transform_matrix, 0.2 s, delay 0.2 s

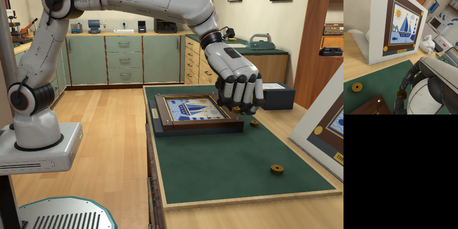R 698 -320 79, 2 -1 -100, 50 -87 2, 9, tips 24 44 154, 26 85 156, 9 64 89, -14 61 79, -31 60 72. Base. Camera 429 -999 346, 12 93 -36, 99 -13 1
matrix: 0.867 0.499 0.019 0.698 0.499 -0.866 -0.014 -0.320 0.010 0.022 -1.000 0.079; gripper: 0.009; thumb: 0.024 0.044 0.154; index: 0.026 0.085 0.156; middle: 0.009 0.064 0.089; ring: -0.014 0.061 0.079; little: -0.031 0.060 0.072
base: 0.000 0.000 0.000

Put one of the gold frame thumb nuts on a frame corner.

matrix: 0.866 0.499 0.008 0.698 0.499 -0.866 0.000 -0.289 0.007 0.004 -1.000 0.072; gripper: 0.000; thumb: 0.027 0.060 0.148; index: 0.028 0.070 0.149; middle: 0.009 0.064 0.088; ring: -0.014 0.062 0.079; little: -0.031 0.059 0.072
